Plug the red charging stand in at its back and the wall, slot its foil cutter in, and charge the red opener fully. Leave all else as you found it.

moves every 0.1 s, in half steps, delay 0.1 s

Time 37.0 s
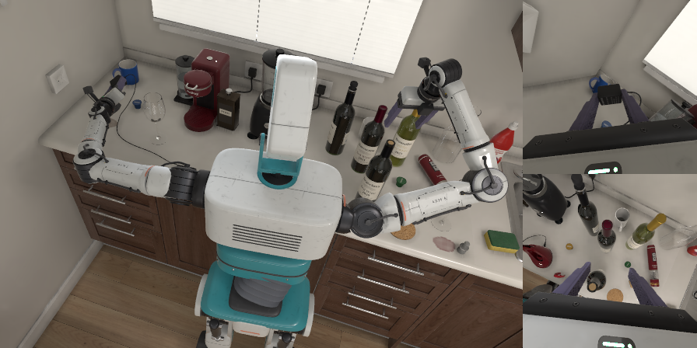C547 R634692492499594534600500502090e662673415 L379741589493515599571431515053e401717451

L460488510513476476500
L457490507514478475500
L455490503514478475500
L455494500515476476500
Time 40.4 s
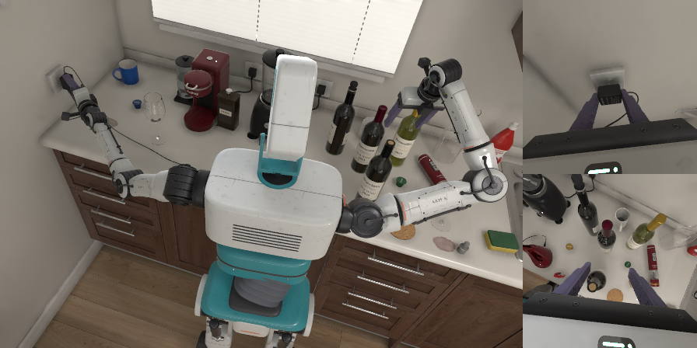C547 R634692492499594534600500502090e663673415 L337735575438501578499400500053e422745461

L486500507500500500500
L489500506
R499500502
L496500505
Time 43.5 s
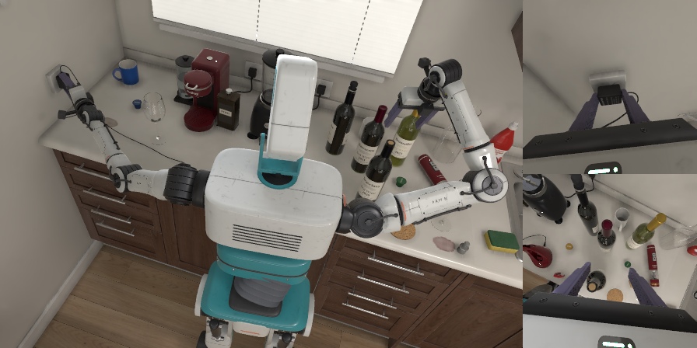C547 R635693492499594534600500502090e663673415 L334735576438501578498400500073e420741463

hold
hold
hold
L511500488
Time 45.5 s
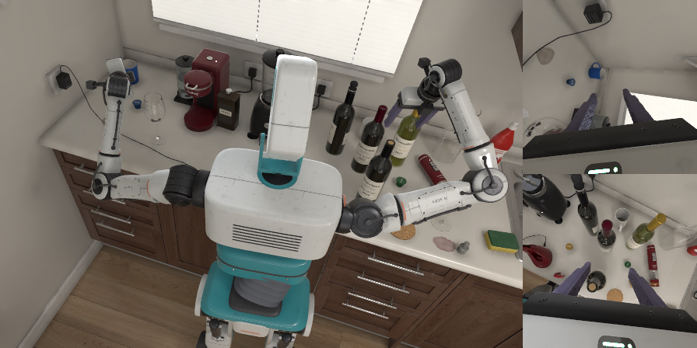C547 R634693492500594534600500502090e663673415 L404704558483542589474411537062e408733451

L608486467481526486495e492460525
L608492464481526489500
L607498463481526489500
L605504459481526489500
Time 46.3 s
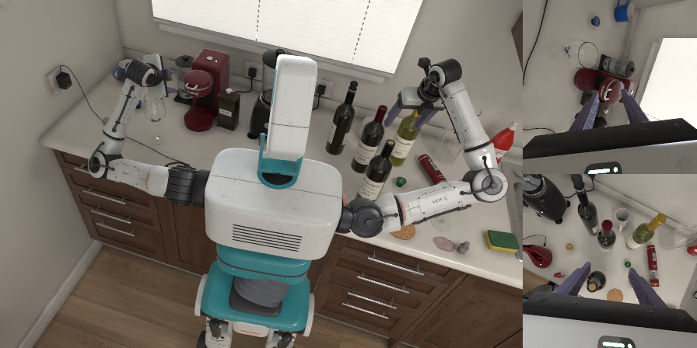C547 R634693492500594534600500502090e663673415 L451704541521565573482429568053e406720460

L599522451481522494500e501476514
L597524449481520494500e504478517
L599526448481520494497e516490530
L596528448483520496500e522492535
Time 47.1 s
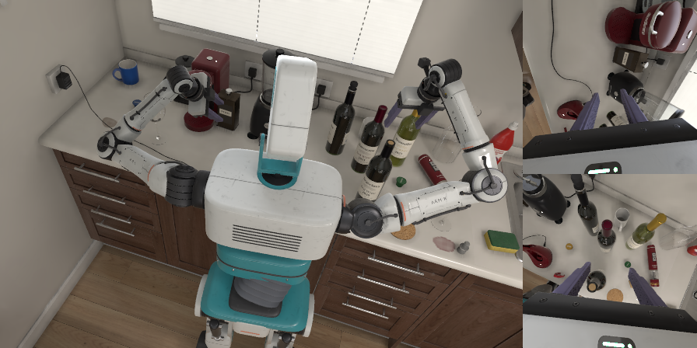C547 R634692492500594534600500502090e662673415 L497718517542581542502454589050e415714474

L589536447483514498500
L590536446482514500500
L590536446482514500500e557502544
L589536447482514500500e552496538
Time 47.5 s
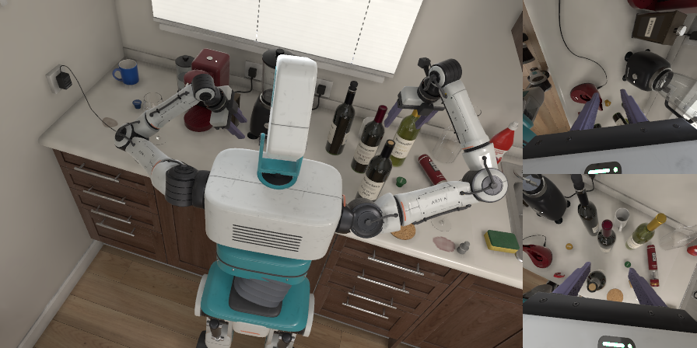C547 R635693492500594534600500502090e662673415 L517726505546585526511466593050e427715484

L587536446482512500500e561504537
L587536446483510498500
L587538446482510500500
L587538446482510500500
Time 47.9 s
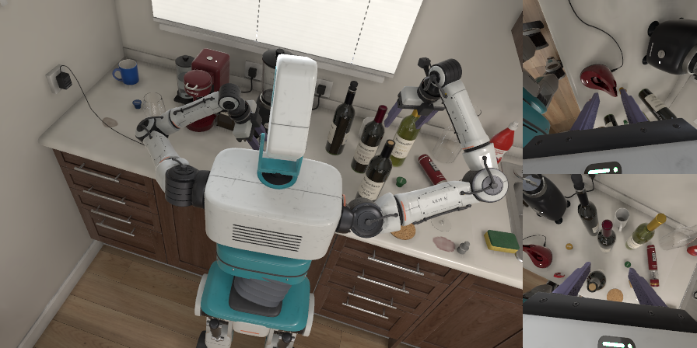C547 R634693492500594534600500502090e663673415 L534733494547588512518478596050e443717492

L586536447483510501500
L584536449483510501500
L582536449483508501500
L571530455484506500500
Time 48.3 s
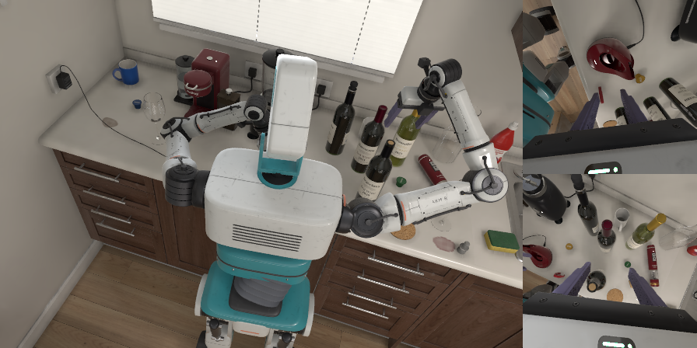C547 R634693492500594534600500502090e663673415 L553742482546589496526491596050e461721496

L556524466490506499500
L538516478493504499500
L523508486496502499500
L508504494
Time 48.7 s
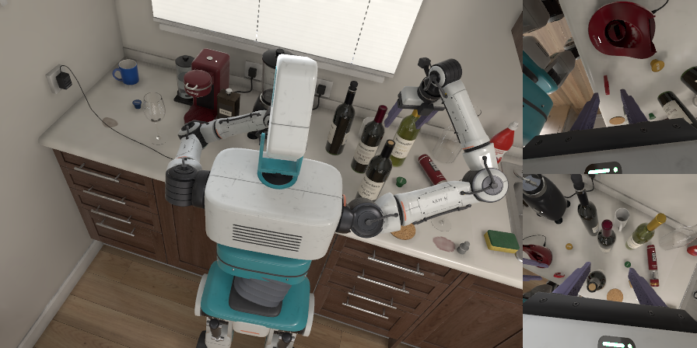C547 R635693492500594534600500502090e663673415 L564746475545589487529499596050e470724496

L501502498
hold
hold
hold
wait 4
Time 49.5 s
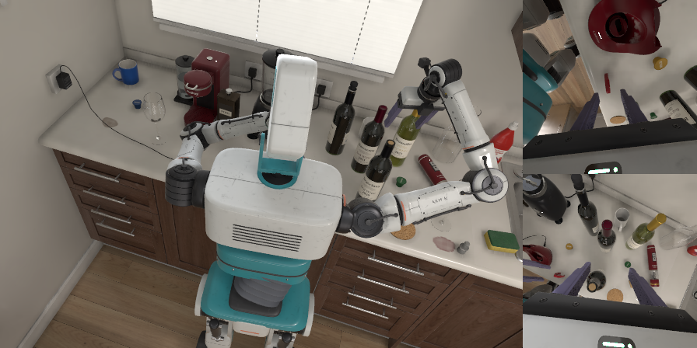C547 R634693492499594534600500502090e663673415 L565747475545588487529499596050e470724496

L504508495499500502497
L509520492497498500491
L515530489
L518536489500498500484
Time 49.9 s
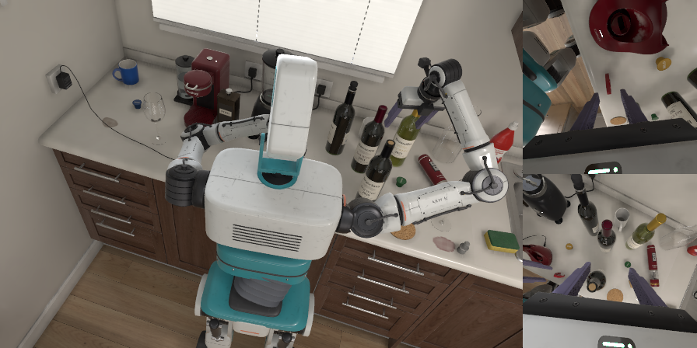C547 R634693492499594534600500502090e663673415 L567751473545588486529500596041e471726495

L519536490
L517532493
L511524496
L507516498
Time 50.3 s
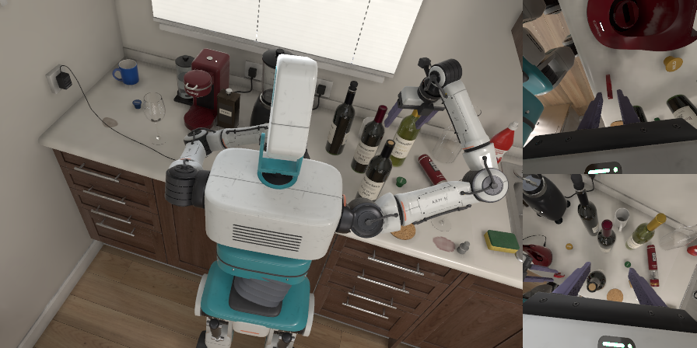C547 R635693492499594534600500502090e663673415 L570758472545588487528500596034e473730493

L504508498
L501502498500500500497
L500500500
hold
hold
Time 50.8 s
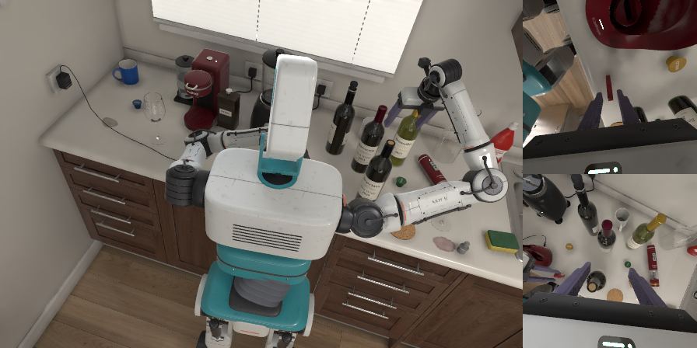C547 R634693492499594534600500502090e663673415 L571759472545588487528500596034e473730493

L500500500500500500468
hold
hold
hold
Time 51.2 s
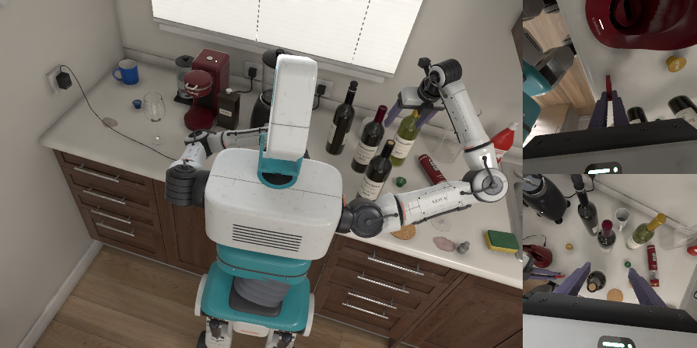C547 R634693492499594534600500502090e663673415 L571759472545588487528500596011e473730493

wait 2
L499498502
L499490502
L500482500
L501474498
L501470498
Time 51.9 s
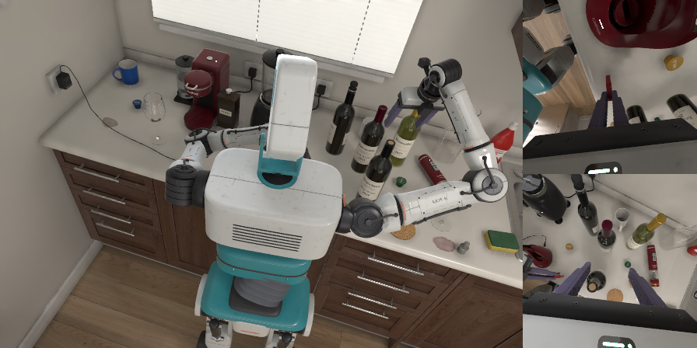C547 R634693492499594534600500502090e663673415 L571755472545588487528500596011e474728494

L500476500
L500484500
L500492500
hold
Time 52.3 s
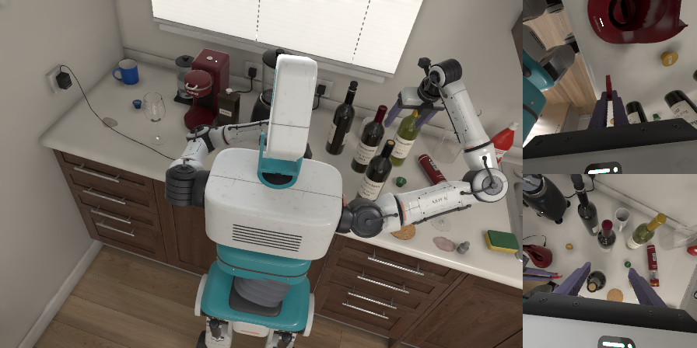C547 R634693492499594534600500502090e663673415 L571751472545588487528500596011e475726495

hold
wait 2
L491492511497500500500
L480480523
L463466539494498498500
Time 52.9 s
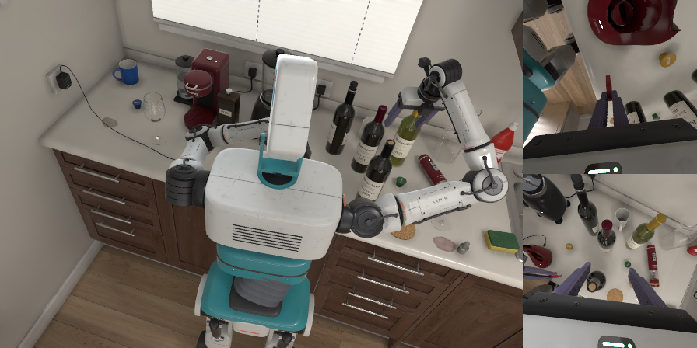C547 R635693492499594534600500502090e663673415 L568749474545588485528502596011e473725495

L447456552493498499500
L433452556493498499500
L427452556494494500500
L426450555497490500500
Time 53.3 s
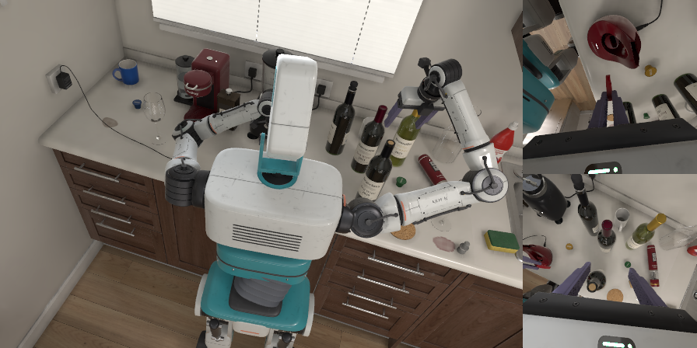C547 R634693492499594534600500502090e663673415 L554739486547587482525506597011e460722496

L427448553499486502500
L437442554503480503500
L454438556507476504500e468446504
L476448548509478505500e476436506
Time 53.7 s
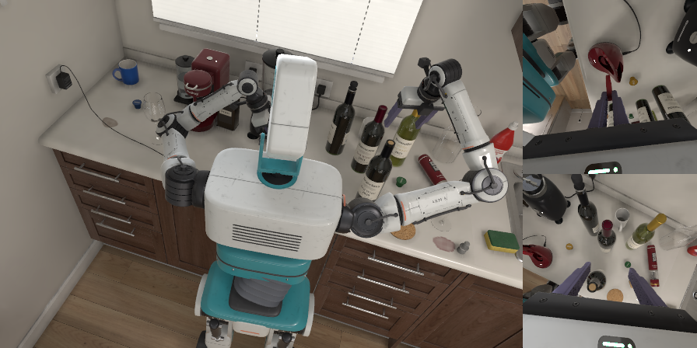C547 R634693492499594534600500502090e663673415 L541726498548587491511504599011e450713496

L494466534507484504500
L501490520506490500500
L502510507503496500500
hold
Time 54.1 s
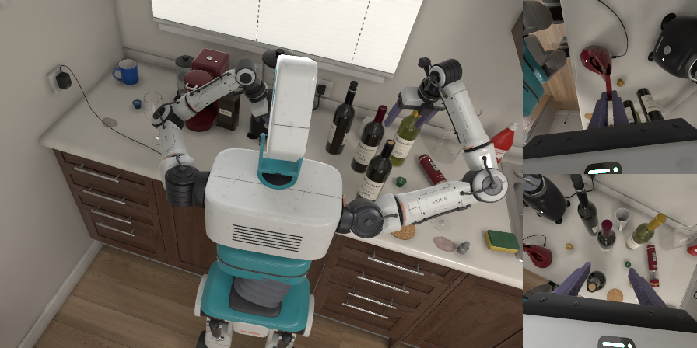C547 R634693492499594534600500502090e663673415 L540723503547588499502500600011e449708496

L500504500
hold
hold
hold
L500512500
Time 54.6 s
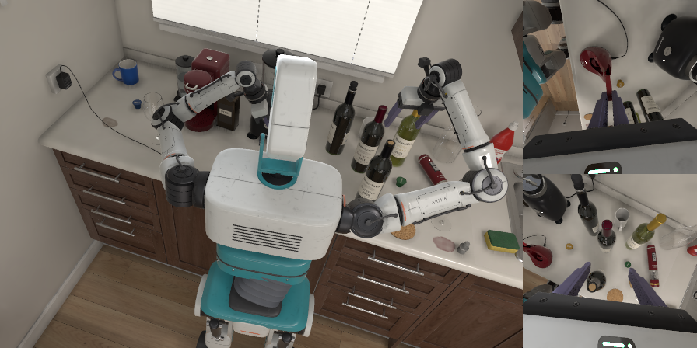C547 R634693492499594534600500502090e662673415 L540723503547588499502500600011e448708496

L498526499
L498534499
L500536497
L500536497
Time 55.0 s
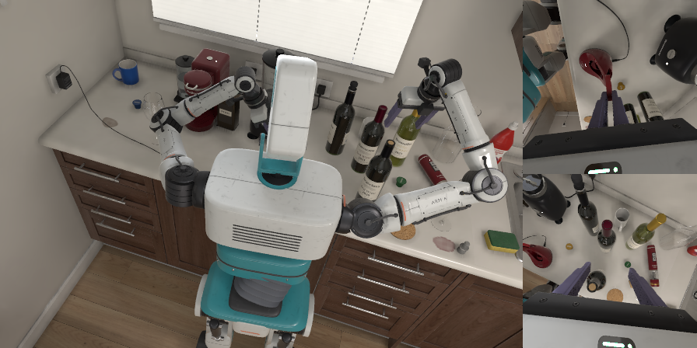C547 R634693492499594534600500502090e662673415 L540730503547588499503500600011e447712495

L500532497
L500528497
L500526500
L500524500
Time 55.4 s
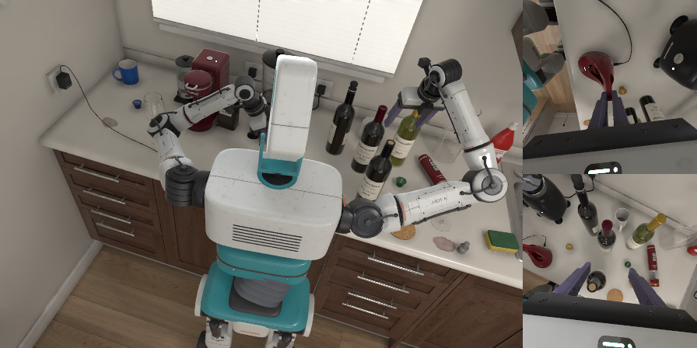C547 R634693492499594534600500502090e662673415 L540737503547588499502500600011e445716493

L500520500
hold
L500502500
hold
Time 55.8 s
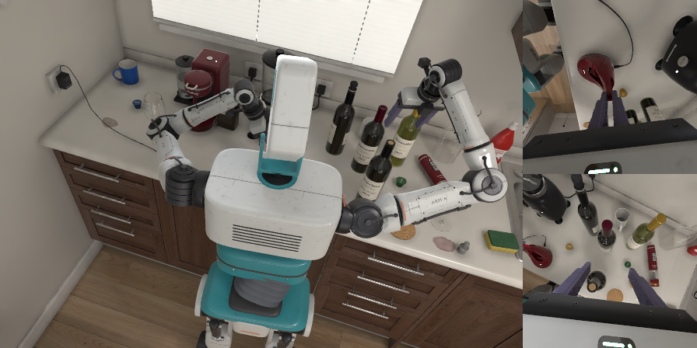C547 R634693492499594534600500502090e662673415 L540739503547588499503500600011e444718493

hold
hold
L500500500500500500521
hold
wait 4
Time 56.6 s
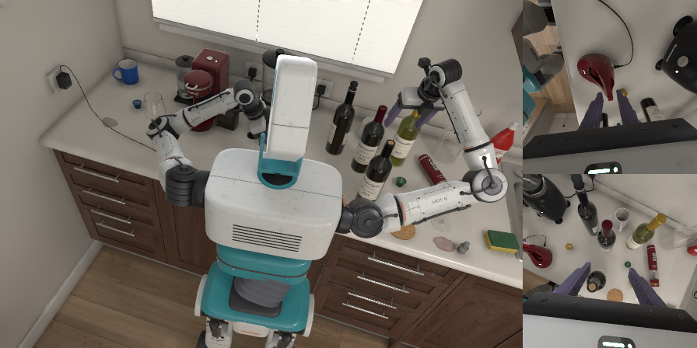C547 R634693492499594534600500502090e662673415 L540739503547588499502500600032e444718493

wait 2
R513500501503498503500 L497486500
R530500499510498506500 L493466499500500500503
R551504499518496510500 L487442499
R571510501525494514500 L479430497501500496537
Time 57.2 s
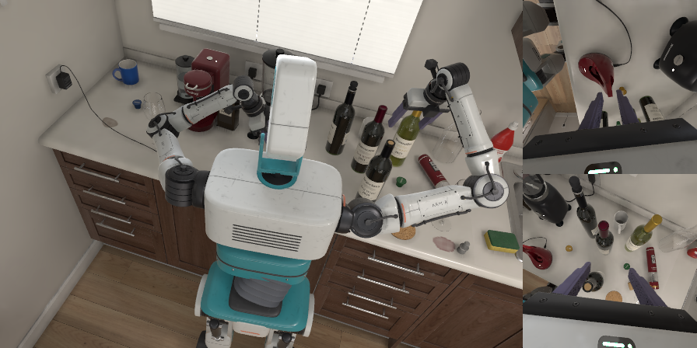C547 R641693492495591541600504504090e665679410 L538732503547588499502500600032e444714494

R579522510529494515500 L460446491503496484500
R576536519528494514500 L441470488504490477540
R566552528523494510500 L422476504503490476540
R558564534520494507500 L413470520503494479540
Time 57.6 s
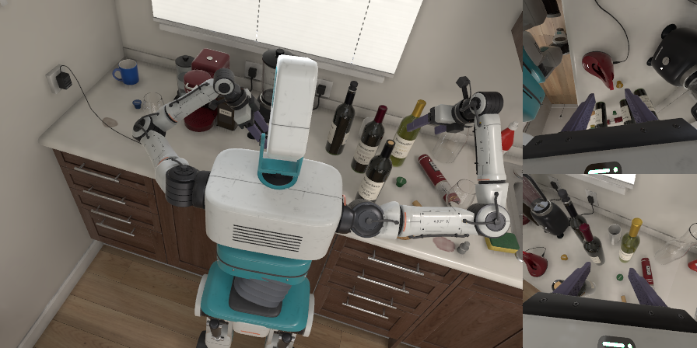C547 R657701496483580557598513511090e667693398 L525722502559580504496497600089e428715485

R551574539514494505500 L408470520500498484529
R542580540509494502500 L404472512498500493510
R540584540504494498500 L401474501497502497500
R540586540500496494500 L399478488e439476430
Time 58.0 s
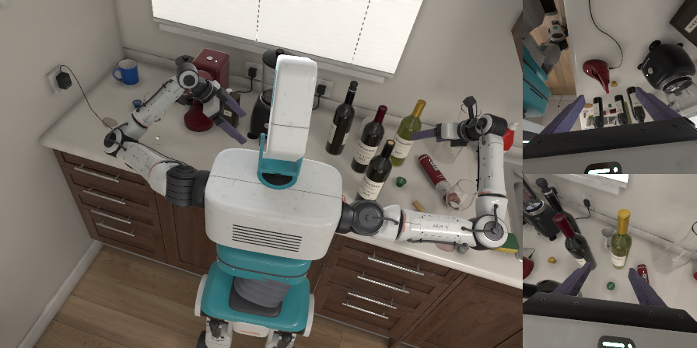C547 R669721506478575562597514518090e667697396 L501715504566575505496498600120e412714471

R542586537495496493500 L401484477497502500500e441470422
R546584532491496492500 L406488471497502503500e446468419
R553582528486494488500 L421492469496502505500e457464425
R560580523483494486500e497474558 L437496472
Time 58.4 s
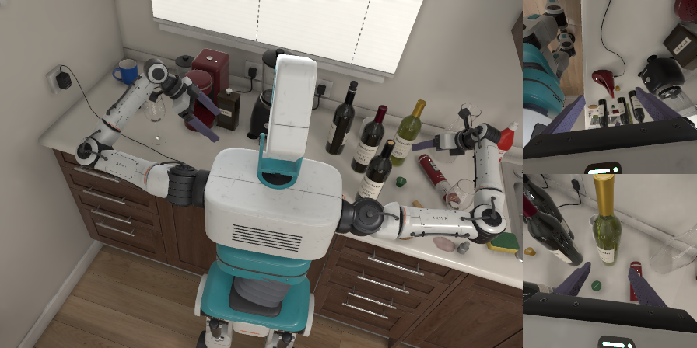C547 R680739513481581555597509522090e668695404 L482713498565576503497499600120e400707452

R568574517481496486500 L456498480497502503500
R572562509479496484500 L474500488
R567554503479498487500 L488500495
R558538500482498487500
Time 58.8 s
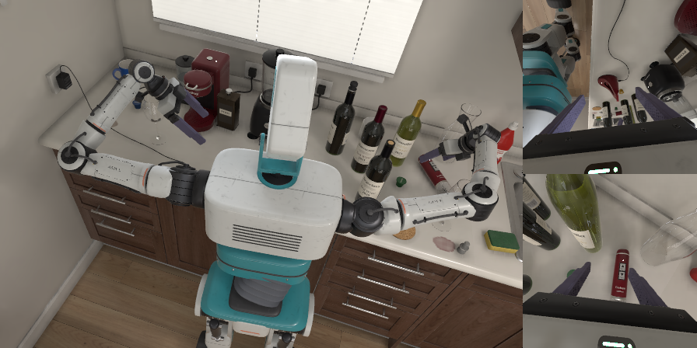C547 R695753514487590541597503523090e666690420 L477712495564577502498500600120e396700443

R540524500488498489500 L500500500500502500500
R521512500492500493500
R510504501
R503502500498500499500
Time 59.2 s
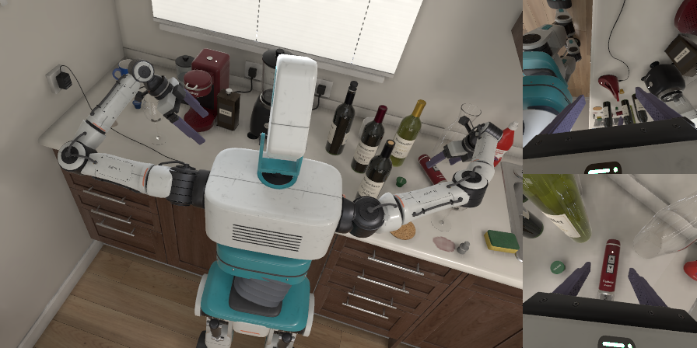C547 R700755514491592537597500524090e664690427 L477712495564577501498500600120e396701444

R500500500
hold
hold
R499512507
R498528511500502500493
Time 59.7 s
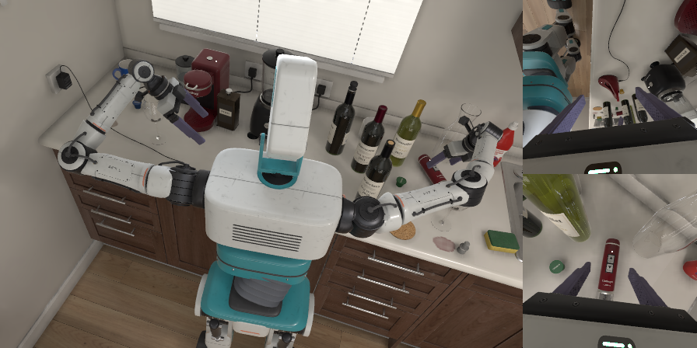C547 R700756514491593537597500524090e663691428 L477712495564577501498500600120e396701444

R497544516
R496552520500502500484
R494554522
R497548519500500500484
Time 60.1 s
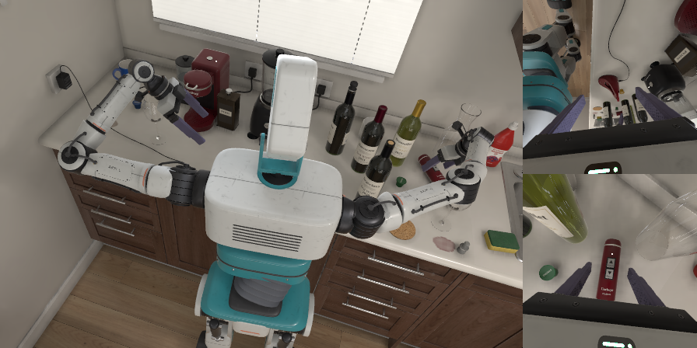C547 R698767519491593536597500523074e662695433 L477712495564577501498500600120e396701444

R498534514
R498522509
R499510504 L498500499
hold
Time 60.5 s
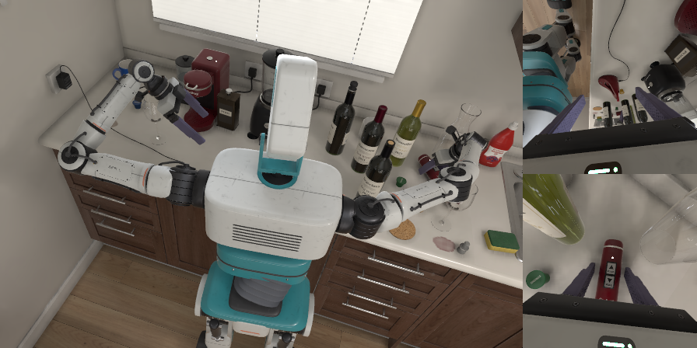C547 R698772521491593536597500523070e661697436 L477712495564577501498500600120e396701444

R500500500
R500500500500500500460
R500500500500500500460
R500500500500500500460
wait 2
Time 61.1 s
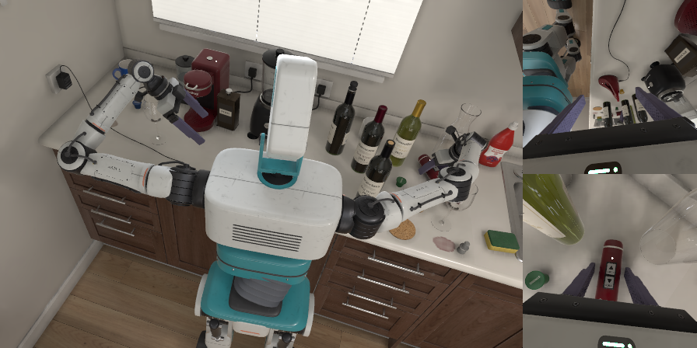C547 R698772521491593537597500523059e661697436 L477712495564577501498500600120e396701443

R500500500500500500460
R500500500500500500490
R500500500500500500490
R501500498500500500490
R504492495
R509480492
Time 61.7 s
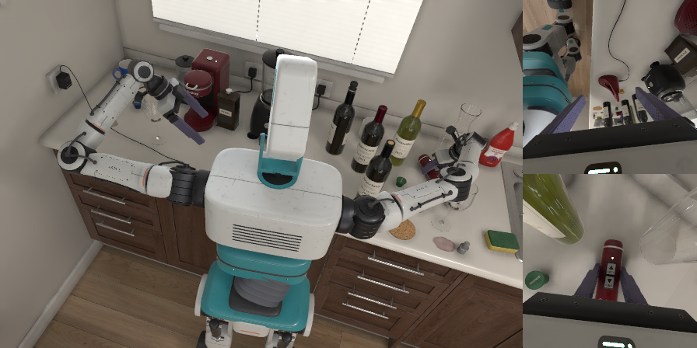C547 R698772521491593537597500523046e661697436 L477712495564577501498500600120e396701443

R516462488
R520450486
R519452485
R517460486
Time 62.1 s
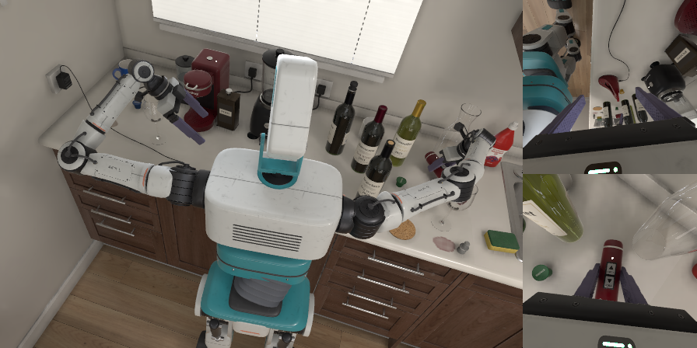C547 R703763518491592537597500523046e661694435 L477712495564577501498500600120e396701444

R512470489
R507480495
hold
R500496500
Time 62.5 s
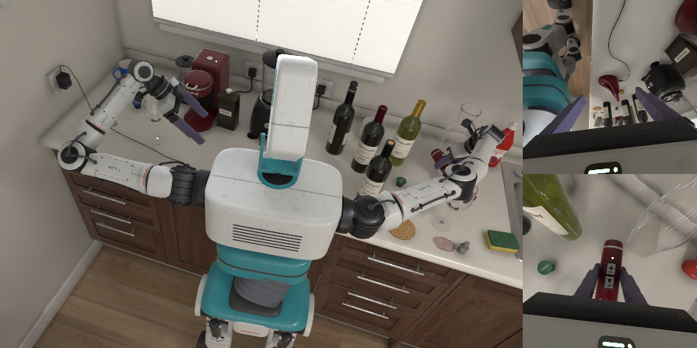C547 R704759516491593537597500523046e661693435 L477712495564577501498500600120e396701444

hold
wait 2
R494476495501494496500
R488452487502490494500
R482430481504486493500
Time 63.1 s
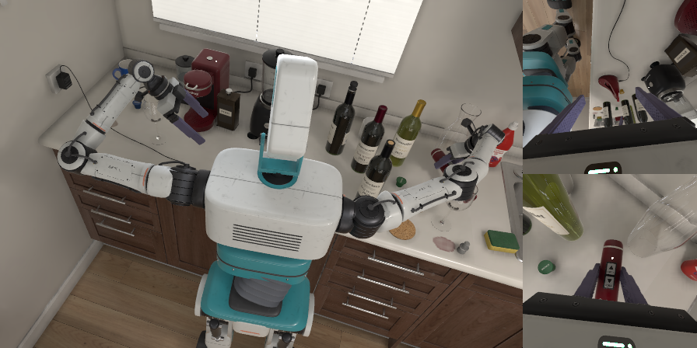C547 R704756516492592537597498526046e663691430 L477712495564577501498500600120e396701444

R477416477506480490500e513468442
R474406475508478488500
R471402475506478490500
R469400475506478490500
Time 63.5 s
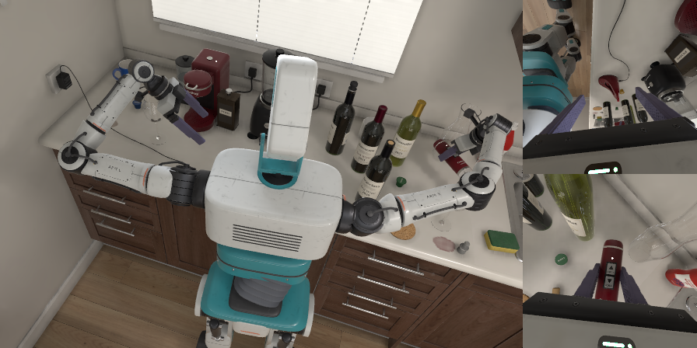C547 R699737510494591541591488539046e665686417 L477712495564577501498500600120e396701444

R464402474508478491500
R458404472508480494500
R451406474507482498500
R441410473507486504500
